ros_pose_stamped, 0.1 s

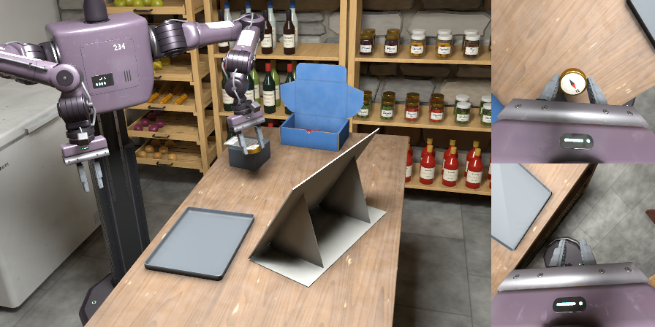R 458 -177 1054, 17 0 -99, -2 -100 0, 25. L 356 360 977, 22 10 -97, -4 -99 -11, 51. Base. Camera 1725 -379 1694, -80 41 -45, 48 87 -6
right_pose: {position: {x: 0.4582, y: -0.1773, z: 1.0540}, orientation: {x: 0.996, y: -0.012, z: 0.086, w: 0.001}}
right_gripper: {position: 0.0255}
left_pose: {position: {x: 0.3558, y: 0.3605, z: 0.9767}, orientation: {x: -0.992, y: 0.023, z: -0.112, w: 0.051}}
left_gripper: {position: 0.0507}
base: {forward: 0.0000, left: 0.0000, turn_left: 0.000}

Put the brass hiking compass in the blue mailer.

right_pose: {position: {x: 0.4582, y: -0.1776, z: 1.0539}, orientation: {x: 0.996, y: -0.012, z: 0.086, w: 0.000}}
left_pose: {position: {x: 0.3252, y: 0.4157, z: 0.9758}, orientation: {x: -0.991, y: 0.060, z: -0.095, w: 0.075}}
left_gripper: {position: 0.0428}
base: {forward: 0.0004, left: 0.0000, turn_left: 0.000}
